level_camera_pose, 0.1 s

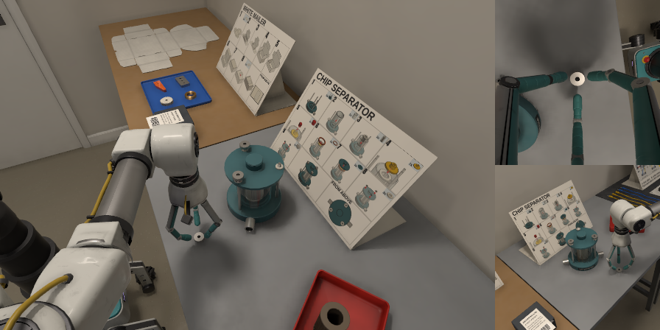R -135 662 410, 0 100 0, -93 0 38, 37, tips 0 -25 199, 21 12 199, -22 13 199. Base. Camera 705, -1 72 70, 100 1 0
R466666352500600500407500538037t500500500i500500500m500500500 B500500500

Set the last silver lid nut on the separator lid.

R466666353500600500407500537037
